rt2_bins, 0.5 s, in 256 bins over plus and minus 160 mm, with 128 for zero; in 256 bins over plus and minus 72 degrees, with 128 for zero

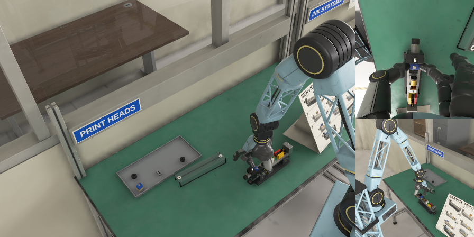R 475 -129 73, 5 0 -100, 95 -32 4, 18, tips 0 -23 175, 30 95 176, 0 18 178, -30 107 171. Base. Camera 107 789 1279, 47 -56 -68, -81 -57 -8

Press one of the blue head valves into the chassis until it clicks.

0 128 128 128 128 128 128 210 128 119 130 128 131 127 128 140 131 128 130 127 128 128 128
